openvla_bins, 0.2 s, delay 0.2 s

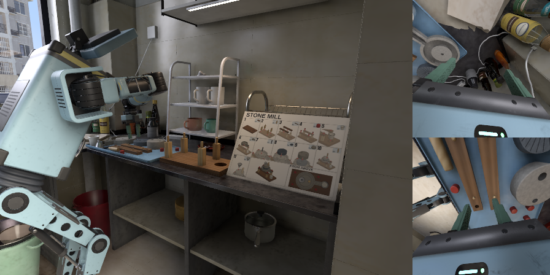R -410 -11 1401, 11 99 11, 59 -15 80, 49. L -705 -255 1696, 17 82 55, -14 -53 84, 110. Base. Camera 363, 1 -98 -19

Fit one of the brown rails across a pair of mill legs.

116 133 132 133 127 135 114 128 128 128 128 128 128 255 128 128 128
